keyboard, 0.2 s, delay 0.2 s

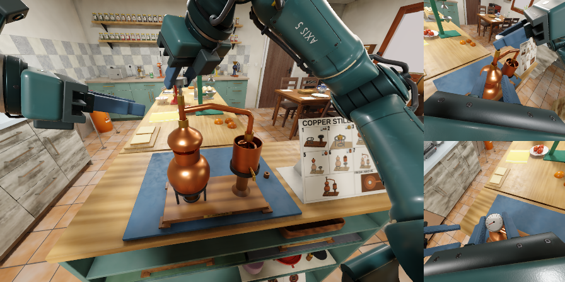R -74 50 338, -52 67 53, 72 0 69, 34. L -146 81 257, 62 40 68, 74 0 -67, 33. Base. Head -17 31. Camera 458, 0 51 86, 100 0 0

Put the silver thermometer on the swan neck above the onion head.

R> f6 x33
